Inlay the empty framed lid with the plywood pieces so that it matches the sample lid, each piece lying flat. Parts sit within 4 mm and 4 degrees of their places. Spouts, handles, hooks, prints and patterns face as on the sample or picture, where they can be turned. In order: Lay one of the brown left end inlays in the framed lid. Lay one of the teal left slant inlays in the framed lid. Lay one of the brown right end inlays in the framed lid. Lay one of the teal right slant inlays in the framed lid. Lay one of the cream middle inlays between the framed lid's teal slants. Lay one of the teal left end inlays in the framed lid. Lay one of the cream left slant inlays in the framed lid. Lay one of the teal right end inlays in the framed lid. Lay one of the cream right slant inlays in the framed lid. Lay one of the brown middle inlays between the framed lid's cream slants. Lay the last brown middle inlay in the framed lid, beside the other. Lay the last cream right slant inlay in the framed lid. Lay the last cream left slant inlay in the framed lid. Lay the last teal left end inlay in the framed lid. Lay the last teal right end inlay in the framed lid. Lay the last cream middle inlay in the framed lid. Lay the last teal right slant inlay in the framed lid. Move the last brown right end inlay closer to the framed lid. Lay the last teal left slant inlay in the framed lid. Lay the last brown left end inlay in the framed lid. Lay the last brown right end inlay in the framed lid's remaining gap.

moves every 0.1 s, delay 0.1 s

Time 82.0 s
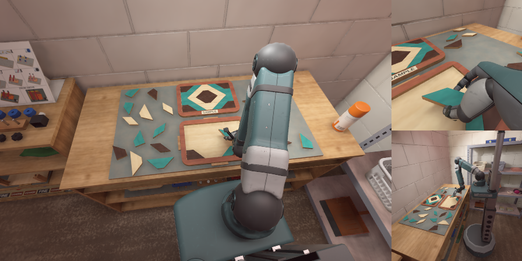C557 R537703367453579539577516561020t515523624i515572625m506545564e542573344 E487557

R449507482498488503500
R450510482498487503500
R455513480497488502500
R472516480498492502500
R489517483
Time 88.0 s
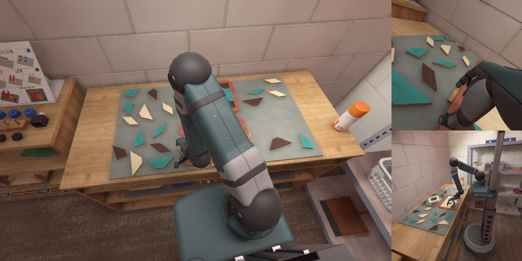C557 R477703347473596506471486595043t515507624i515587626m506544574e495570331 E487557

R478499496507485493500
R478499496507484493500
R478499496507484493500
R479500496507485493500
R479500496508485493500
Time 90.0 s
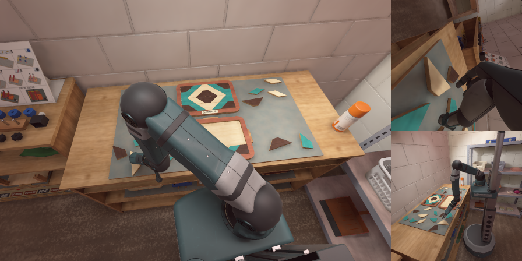C557 R431706341493583556400492499043t515507624i515587626m506544574e471574311 E487557

R479510494511487495500
R484516496508490497500
R491521497505494498500
R496515498
hold
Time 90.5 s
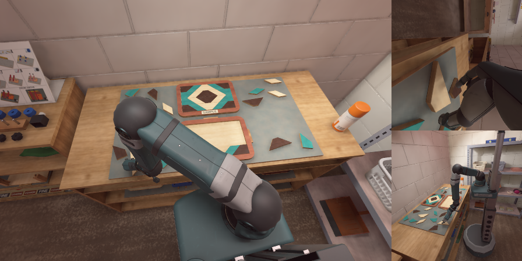C557 R422714340486573567403502478043t515507624i515587626m506544574e465584309 E487557

R500500499500500500500
hold
R500501500499501500500t500499500
R501502500493504499500
R501503500488508498500
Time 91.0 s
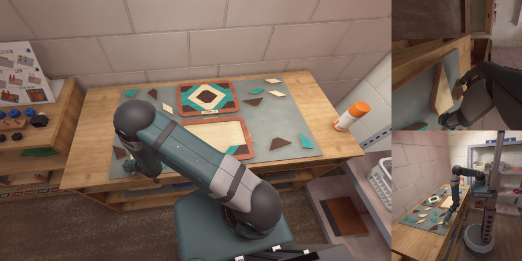C557 R421714340486573567402502478043t515507624i515587626m506544574e464584309 E487557

R501505500486510498500
R501506499487510498500
R500509499492507499500
R500510500
R500507500
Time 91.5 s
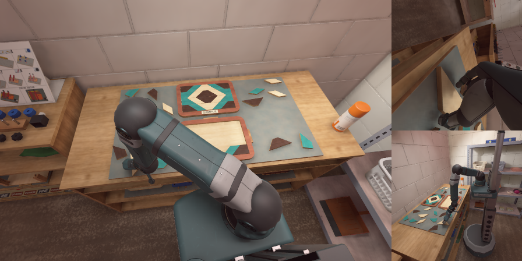C557 R422718339498586551400502493043t515507624i515587626m506544574e465583310 E487557

R500503499500500500500
Ri501501500
R501501500
Rt500505500i502496500
Ri501495500
Rt500505500
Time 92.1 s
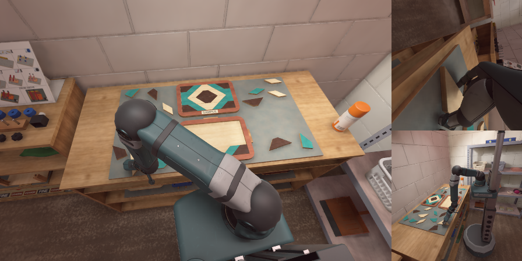C557 R422719339498586551400501493041t515508624i514586625m506544574e465585310 E487557

Rt500504500i501495500
Rt500504500i501495500
Ri501495500
Rt501500500i501497500
Rt501504500i501493500m500500499
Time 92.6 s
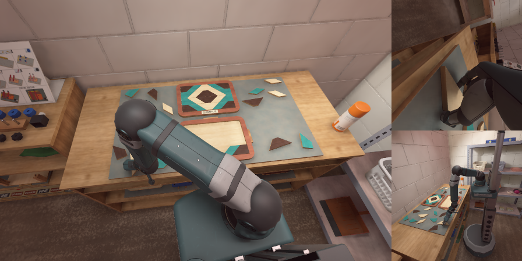C557 R422719339498586551400501493036t515513624i514584625m506544574e465585310 E487557

Rt501508500i502489500m500500497
Rt501510499i502488499
R501501500499501499500t501510499i502488499m500500497
R501501501494505499500i501488499m500500497
R500501502489510499500i501488499m500500497
R500501503487513500500m500500497
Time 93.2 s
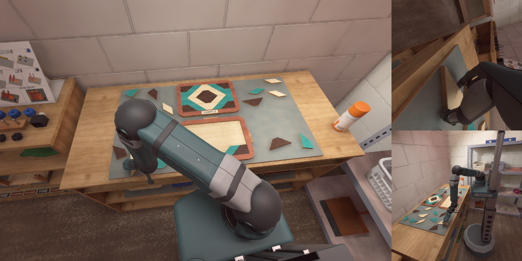C557 R422719339499588548400501497032t515515624i515582625m506544570e465584310 E487557

R501501504487514500500m500500497
R501501505488514501500
R501501505488515501500t501510499m500500497
R502501505488515502500
R502501505489515502500
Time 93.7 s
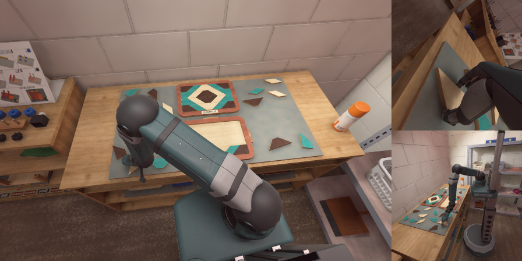C557 R422719339507597525402501521032t515515624i515581625m506544566e466582311 E487557

R502502504490515503500m500501498
R502502504490516504500
R503502504490516504500
R503501504490516504500
R503501504491516505500
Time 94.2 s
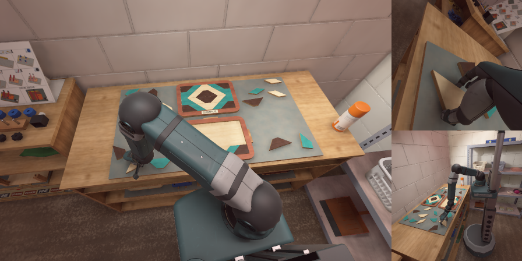C557 R422719339503600503414501550033t515515624i516581625m506545563e468582313 E487557

R503502503491516506500
R503502502491516506500
R503502502492516507500
R503502502492516508500
R503502501492515508500t504510499
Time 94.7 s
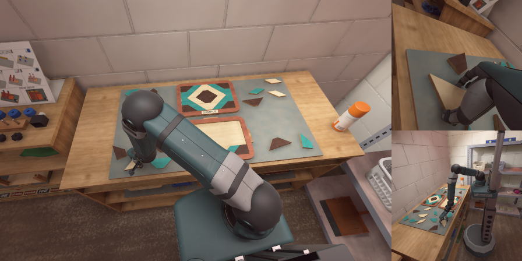C557 R422719340491599489430501571033t513515624i516581625m506545563e469582314 E487557

R503502501493515509500
R503500501494514509500
R502492500496509506500
R501480500
R501465500
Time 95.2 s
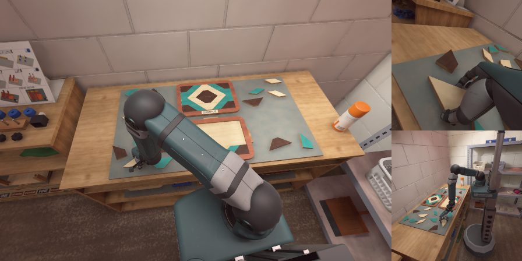C557 R423717340473595482449502586033t516515624i515581625m506545563e470580315 E487557

R504457501
R521465503500501498500
R540477505500503496500
R550487507501504495500i500490500
R553492508501504495500
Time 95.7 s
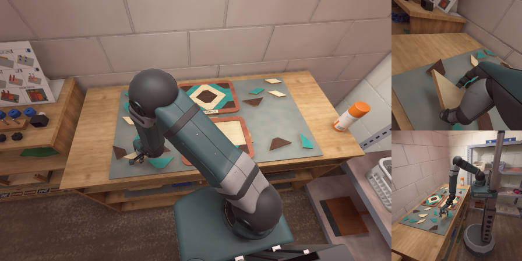C557 R432701341475595483451502587033t517514624i515581625m506545563e479565313 E487557

R554495508501505495500
R554496508500506495500
R554497509500506494500
R554498510500507494500
R555499509500508495500t499510499i502490499
